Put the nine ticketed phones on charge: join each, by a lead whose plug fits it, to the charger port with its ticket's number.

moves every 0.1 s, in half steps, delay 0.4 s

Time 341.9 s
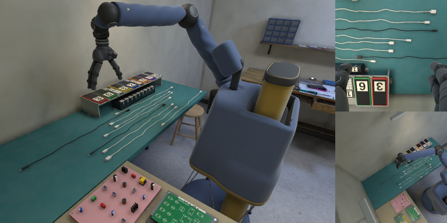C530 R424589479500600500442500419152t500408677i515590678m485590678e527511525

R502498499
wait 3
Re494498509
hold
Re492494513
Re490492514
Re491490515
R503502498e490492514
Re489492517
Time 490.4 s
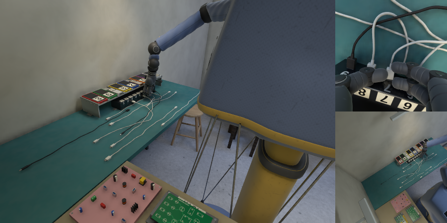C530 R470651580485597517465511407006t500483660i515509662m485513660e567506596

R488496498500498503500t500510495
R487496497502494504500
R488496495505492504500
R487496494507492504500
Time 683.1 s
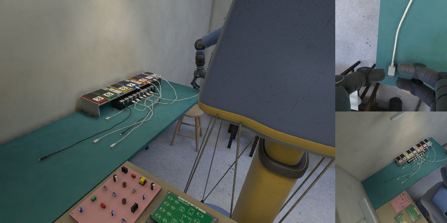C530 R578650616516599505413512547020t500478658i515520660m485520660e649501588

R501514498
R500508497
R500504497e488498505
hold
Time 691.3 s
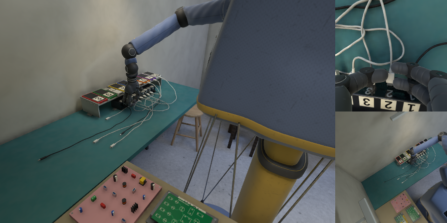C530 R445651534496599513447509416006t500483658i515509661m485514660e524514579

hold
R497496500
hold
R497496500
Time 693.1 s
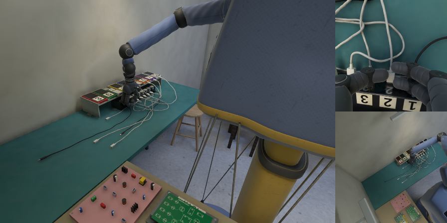C530 R443651535497599511447508415005t500484659i515509662m485515661e525515579

R494496501
R493496502
hold
R492496504
hold
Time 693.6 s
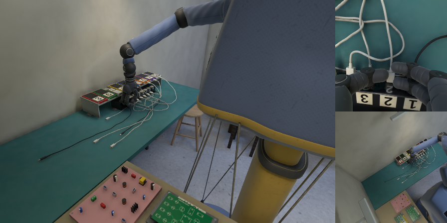C530 R443651535497599510447507415005t500484659i515509662m485515661e525515579

hold
R497496500t500520487m500482490
R501498498500500500500t500514491i500489491m500488493
Rt500502497i500502496m500498497
R503496497t500494501i500511498m500506499
R503488497t500492501i500513499m500507500
R502476494t500492501m500508501
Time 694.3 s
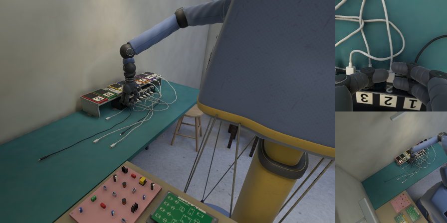C530 R442651535496599510448507415005t500484659i515509662m485515661e525515579

R502460491500502497500t500497499m500506500e494476501
R503448484i500501500
R497444469501500496500m500500499
R493448455499502494500m500498500
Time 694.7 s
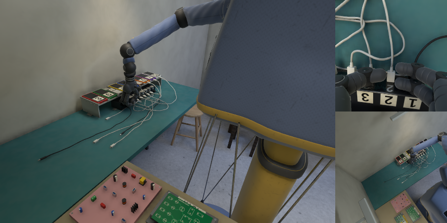C530 R443650535496599510448507415018t500478659i515519660m485519660e525514580

R487460434499502494500
R482474418499502494500e438486462
R478496401e417476444
R476512394499502494500e413490436
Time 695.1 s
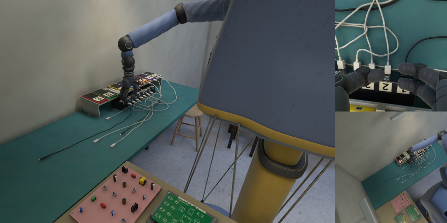C530 R442638529499600510447508416023t500477658i515522660m485523660e522507578

R474528406499502494500e428518440
R478540422499502494500
R481544448
R486542467
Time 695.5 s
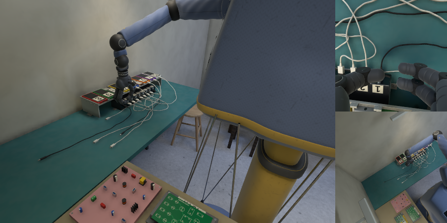C530 R438636512502600509446509416022t500477658i515522660m485521660e510504571

R491534482500500500500
R496522492
R498510496
R498500496500500500500
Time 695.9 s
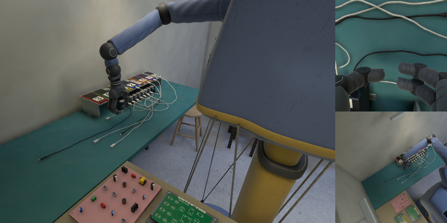C530 R433646497505599509446511417022t500477658i515522660m485521660e495512557

R500496497
hold
hold
R492498504
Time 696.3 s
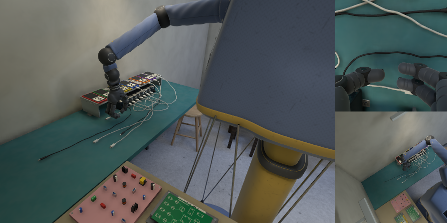C530 R432650496506599509445511417022t500477658i515522660m485521660e494514556

R481498510499500502500
R469502516
R461506522e489504485
R459510521e486504483
R463514519e487510484
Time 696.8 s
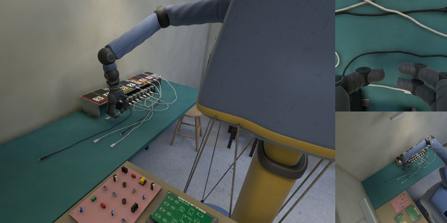C530 R431650497506599509445511417022t500477658i515522660m485521660e494514555

R476520514
R486516507
R496516502
R498512499
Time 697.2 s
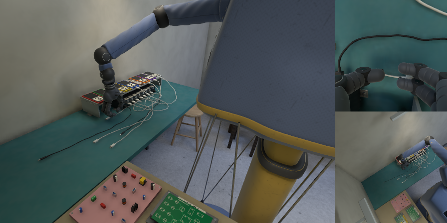C530 R423651501506599508445510417022t500477658i515522660m485521660e492514553

R504504495
R509498492
R515496489
R523498485
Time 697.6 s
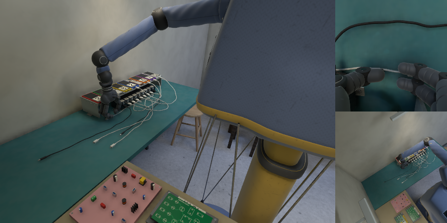C530 R419656504506599508445510417022t500477658i515522660m485521660e491518551

R529498480
R532498477
R531498479
R528498482e502502501
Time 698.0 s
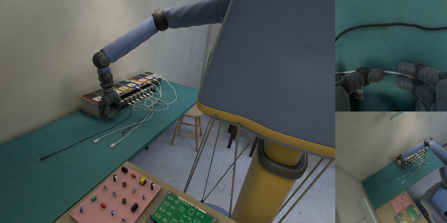C530 R421657503505599508445510417022t500477658i515522660m485521660e491518552

R523498485e500500500
R517496488
R511488493
R503478497
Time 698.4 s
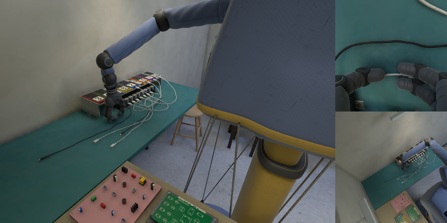C530 R427657499505600509445510417022t500477658i515522660m485521660e493519554

R500470500
R503464500
R504468501
R504476501
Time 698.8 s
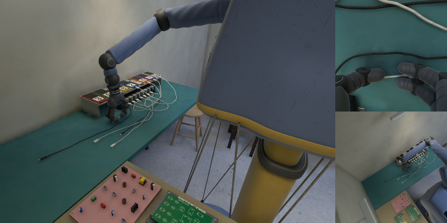C530 R431656497505599509445510417022t500477658i515522660m485521660e494518555

R503486500
hold
hold
R503496497500494500500
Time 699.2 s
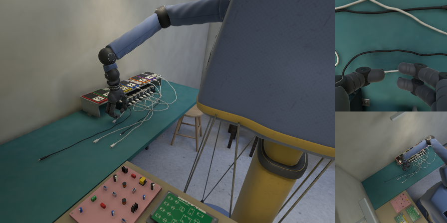C530 R432649497505600509445510417022t500477658i515522660m485521660e495513557

R505494494500488500500t500502499i500498499m500498499
R508494491500480500500t500502500i500498500m500498500
R510494488499472502500t500503499i500497499m500498499e499486502
R511494483497464500500t500505498i500495498m500495498
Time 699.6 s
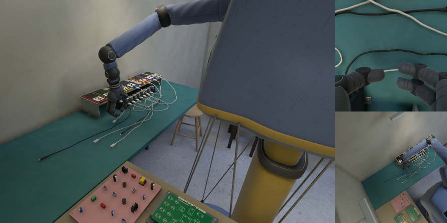C530 R432648497505600508445510417022t500477658i515522660m485521660e495513557

R512494482497456500500t500501500i500499500m500499500
R511494481497448500500t500499501i500501501m500501501
R508492481497442500500t500497502
R502492481497442500500e497478500
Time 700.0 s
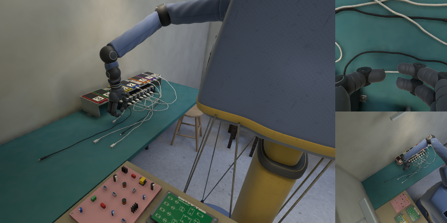C530 R433647496503600508462509408018t500479657i515519660m485520659e495510557

R497492482496442499500
R490494487496442499500
R486496491496442499500
R484500494496442499500e491480492
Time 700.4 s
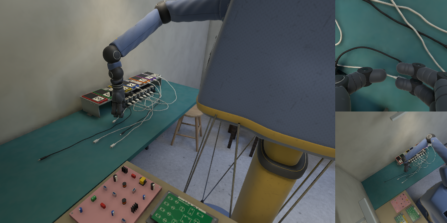C530 R435647492500600507497507400017t500480658i515519660m485519660e495508558

R483502499498440499500e486484486
R482502500498440499500e487484487
R483504502497442497500
R485508503497446497500
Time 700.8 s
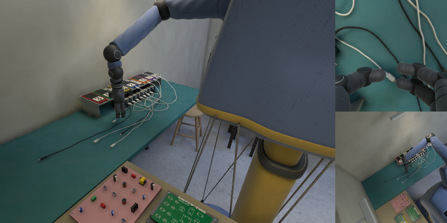C530 R433646490499600504540504409018t500479658i515519660m485520660e494503556

R486508501498452499500
R490510502498460499500
R494510501500468500500e498514499
R497508497500478500500e505526504
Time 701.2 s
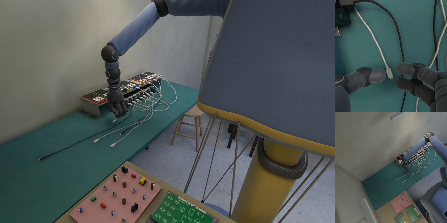C530 R429647490500600501577501436018t500479658i515519660m485520660e490499553

R500504497500488500500e506524505
R498498499500494500500
hold
hold
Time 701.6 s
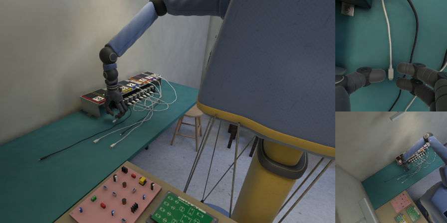C530 R427651491500600500594500465018t500479658i515519660m485520660e489501552

hold
R501506496502498501500
R501516493500494503500
R501522493499494502500
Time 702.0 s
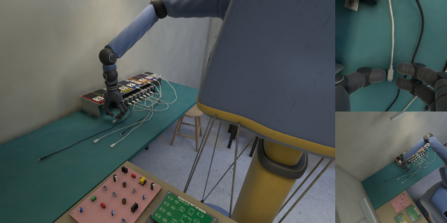C530 R426651491501600500595499469018t500479658i515519660m485520660e489501552

R499522494500494500500
R501520496
R501514496
R501508496
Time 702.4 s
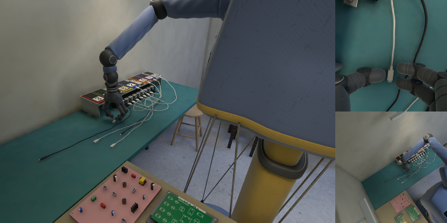C530 R426653490500600500596500472018t500479658i515519660m485520660e489503551

R500502497
R501500498
hold
Ri500501500
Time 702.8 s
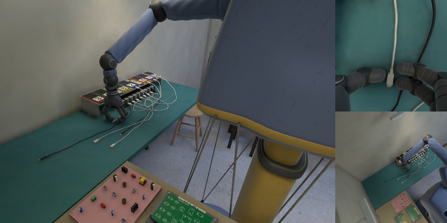C530 R426658490500600500597500474018t500479658i515519660m485520660e488506550

hold
Rt500505500i500496500m500496500
hold
R503502497m500495500
Rt500503500i500496500m500496500
Rt500503501i500496501m500496501
R500502497i500496501m500496501
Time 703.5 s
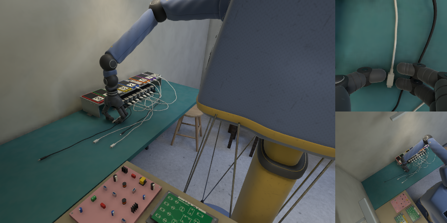C530 R426658490500600500597500474013t500482658i515517660m485517660e488506550

Rt500498500i500496500m500501500
Ri500495500
Ri500495500
Ri500495500
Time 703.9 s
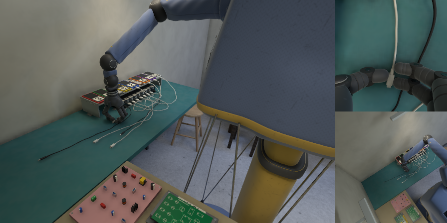C530 R426658490500600500597500474007t500485659i515514660m485514660e488506550

Ri500495501
hold
Ri500495501
Ri500495500
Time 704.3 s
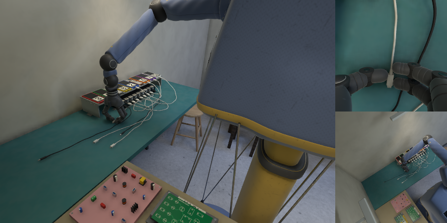C530 R426658490500600500597500474008t500483658i515510660m485515659e488506550

Ri500495500
Rt500503499i500498499m500498499
Rt500508497i500496497m500495498
Rt500512494i500492495m500491496
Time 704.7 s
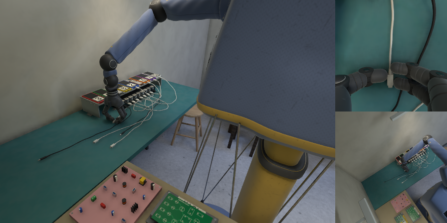C530 R426658489500600500597500474007t500482658i515507660m485516660e488506550

R501500498t500512494i500491495m500491496
R501500498
R501502498m500491496
hold
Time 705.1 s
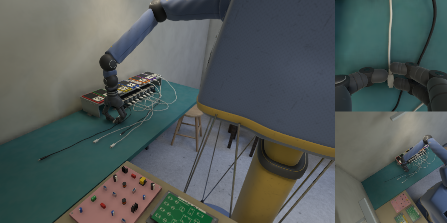C530 R426658489500600500597500474005t500484658i515507659m485515659e488506550

hold
hold
R501490498
R503480500500502500500
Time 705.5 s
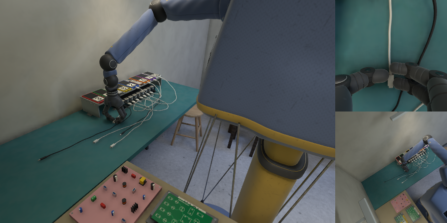C530 R426658490500600500597500474003t500485657i515506659m485514659e488506550

R506464502500510500500
R511450509500518500500
R516446518500528500500
R521450525498540499500
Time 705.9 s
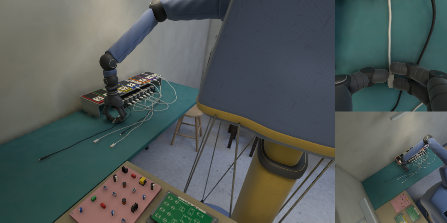C530 R426657490500600500596500474003t500484658i515507660m485514659e488506550

R526452532500550497500e538486539
R526454537500554497500e542486540
R528460541497554497500e547492544
R527464546497556497500
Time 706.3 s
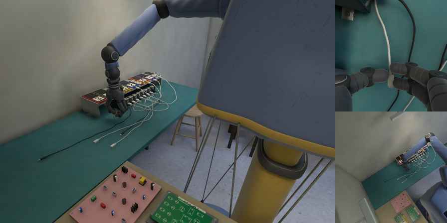C530 R430646494500600499588500453003t500484658i515507660m485514659e495500558

R530474545497556497500
R526468550498556499500
R528476554500556497500
R525480554498556499500
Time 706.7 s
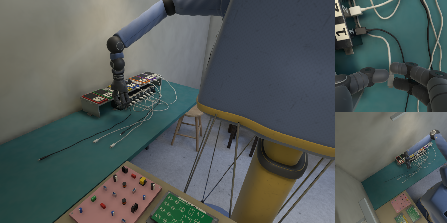C530 R435638502501600498565498424003t500484658i515507660m485514659e502497565

R525484557498554499500e559502536
R524486562498556499500e562498535
R523490563497554500500e558506533
R523498563497552500500e560514531
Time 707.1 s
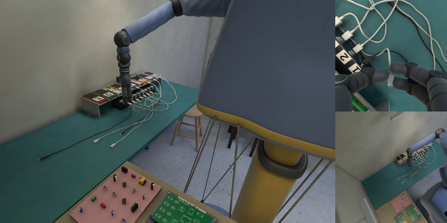C530 R441632514500600496527496404003t500484658i515507660m485514659e516498575

R515496564497550500500
R509502562500544500500
R502508554500534500500
R496508543500528500500
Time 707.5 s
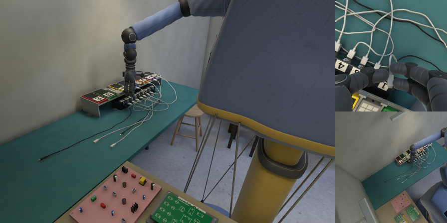C530 R446630528498600494485494401003t500484658i515507660m485514659e529498583

R494508529500518500500
R495506519502510501500
hold
hold
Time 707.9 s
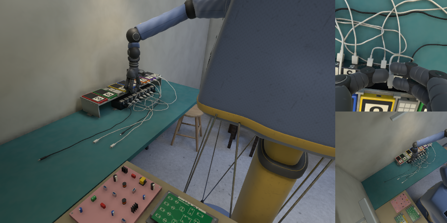C530 R447632543496600494453493412003t500484658i515507660m485514659e540501588

R500496497
hold
hold
hold
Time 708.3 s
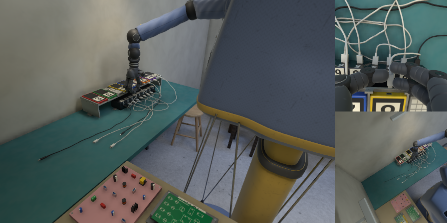C530 R446633546496600494449493414003t500484658i515507660m485514659e541502588

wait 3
R497498497497502500500
R496498499494502501500
R495500503493502502500
R492498506493502505500
R491498505493502505500
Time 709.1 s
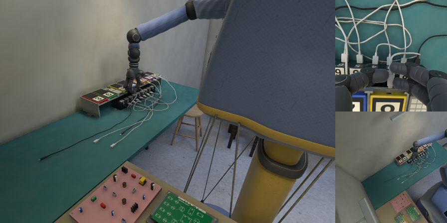C530 R446633546495600494449492415003t500484658i515507660m485514659e541502588

R492500504
R493502502497500500500
R493502499
R494502501
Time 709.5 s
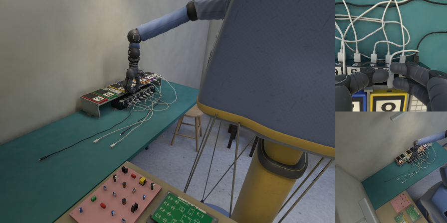C530 R444633547493599488448486416003t500484658i515506660m485514659e544504589

R494502501
hold
R497500500
R496498502e494498498
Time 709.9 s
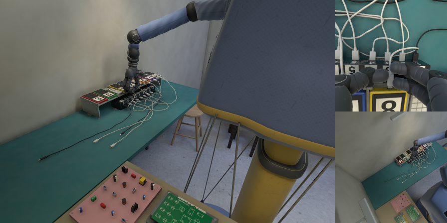C530 R442634548493599487448485416003t500484658i515506660m485514659e543505589

R493498502e493498496
R492496504e493500496
R491496505
R488496505
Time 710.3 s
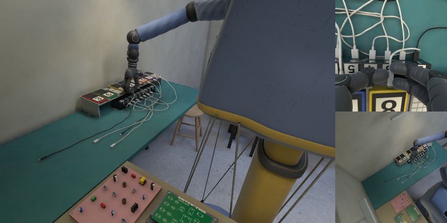C530 R442635548493599487448485416003t500485658i515507660m485513659e542505589

R485496506
R486496507t500512494i500489494m500491496
hold
hold
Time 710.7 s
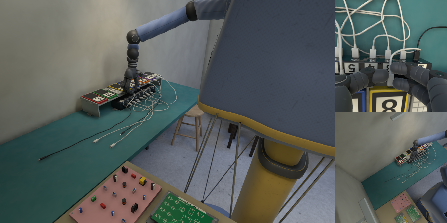C530 R441635549493599487448485416003t500484658i515507660m485514659e541504588

hold
R496496499t500510494i500490494m500492496
R502496494t500505497i500499497m500497499
R502498494t500498499i500508498m500502500
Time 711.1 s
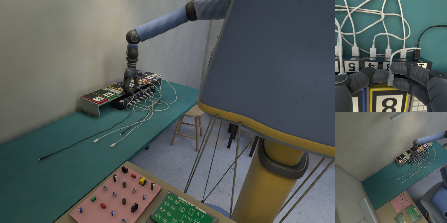C530 R441635549493599487448485416003t500485658i515507661m485514659e541504588

R502496494t500496500i500511499m500504500
R504488493t500495501i500511500m500504501
R505478488t500496501i500506501m500504501
R504466477500494500500t500499501m500502501
R502458463501490498500
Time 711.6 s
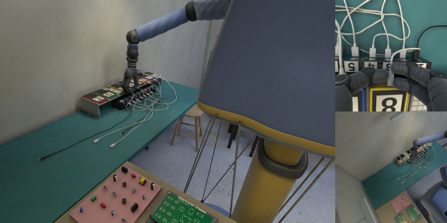C530 R441635549493599487448485416005t500485658i515509660m485514659e541504589

R496458439501484498500e468476489
R485462420503478500500m500499500
R478468404503474500500
R472474393503474500500
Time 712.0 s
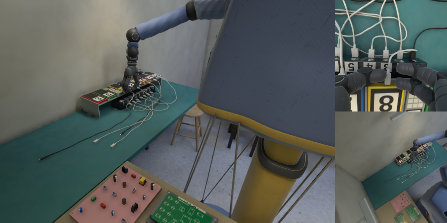C530 R441631546493599487449485415016t500480659i515519660m485518660e542503589

R468482388504472498500e416492454
R463486388503472500500e414492450
R460490392504472501500e413494446
R461496390504470501500e412502440
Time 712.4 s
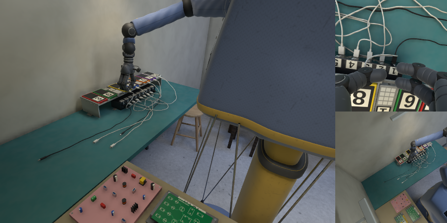C530 R438622527495599488465487407015t500480659i515519660m485518660e529498583

R454490392503470503500e415498437
R452492395502472501500e417498431
R449498395502470501500e416502426
R448498397503470503500e420502421
